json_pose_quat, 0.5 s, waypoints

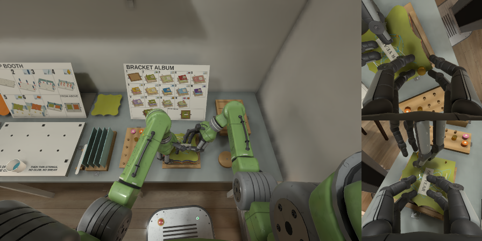R 420 -75 78, -17 68 -71, 97 25 1, 20, tips 19 -18 147, 18 18 147, -18 18 147, -18 -18 147. L 381 14 71, -8 -12 -99, -83 56 0, 28, tips 18 22 147, 18 -22 147, -18 -22 147, -18 22 146. Base. Head -5 57. Camera 100 -6 783, 54 -5 -84, -9 -100 0
{"right": {"position": [0.420, -0.075, 0.078], "rotation": [0.301, -0.564, -0.732, -0.236], "gripper": 0.020, "thumb": [0.019, -0.018, 0.147], "index": [0.018, 0.018, 0.147], "middle": [-0.018, 0.018, 0.147], "ring": [-0.018, -0.018, 0.147]}, "left": {"position": [0.381, 0.014, 0.071], "rotation": [0.064, 0.466, -0.882, 0.032], "gripper": 0.028, "thumb": [0.018, 0.022, 0.147], "index": [0.018, -0.022, 0.147], "middle": [-0.018, -0.022, 0.147], "ring": [-0.018, 0.022, 0.146]}, "base": [0.000, 0.000, 0.000], "head": [-0.088, 0.994]}

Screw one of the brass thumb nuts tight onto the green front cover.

{"right": {"position": [0.418, -0.075, 0.072], "rotation": [0.302, -0.564, -0.732, -0.234], "index": [0.018, 0.018, 0.146], "middle": [-0.018, 0.019, 0.147], "ring": [-0.018, -0.019, 0.147]}, "left": {"position": [0.399, 0.014, 0.070], "rotation": [0.036, 0.865, -0.497, 0.059], "gripper": 0.029, "index": [0.018, -0.023, 0.147]}}
